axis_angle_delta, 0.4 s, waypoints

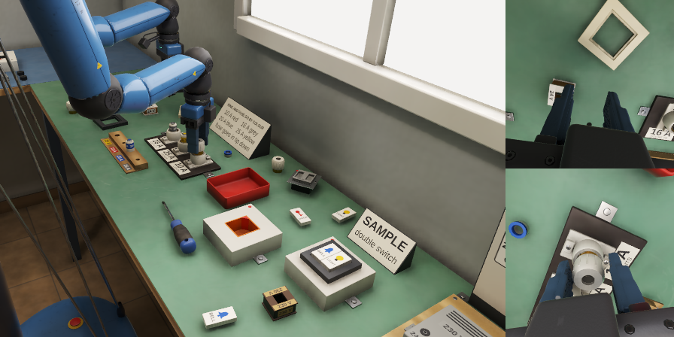R 454 -25 68, 0 0 -100, -81 -58 0, 45. L 535 337 122, 0 0 -100, -1 -100 0, 38. Base. Camera -29 -1013 635, 48 72 -50, 84 -54 4

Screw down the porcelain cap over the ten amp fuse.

right position: 0.0 0.0 0.0; rotation: 0.00 0.00 1.00 52.4
left position: 0.0 0.0 0.0
base: 0.0 0.0 0.0
